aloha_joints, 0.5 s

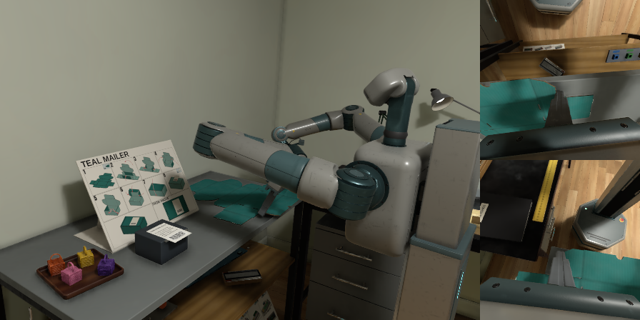R joints 107 44 -118 96 -65 94 -145, 530 -325 811, -42 -9 -91, -19 98 -1, 0. L joints 101 13 -103 130 -108 91 -50, 487 15 810, 41 9 -91, -20 98 0, 0. Torso joints 541. Camera -250 1096 1369, 60 -75 -27, -77 -63 5
[1.764, 0.218, -1.791, 2.264, -1.883, 1.591, -0.880, 0.00, 1.871, 0.768, -2.057, 1.669, -1.133, 1.645, -2.537, 0.00, 0.541]

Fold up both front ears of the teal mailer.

[1.750, 0.298, -1.719, 2.325, -1.978, 1.507, -0.833, 0.00, 1.849, 0.820, -1.974, 1.633, -1.004, 1.644, -2.656, 0.00, 0.540]
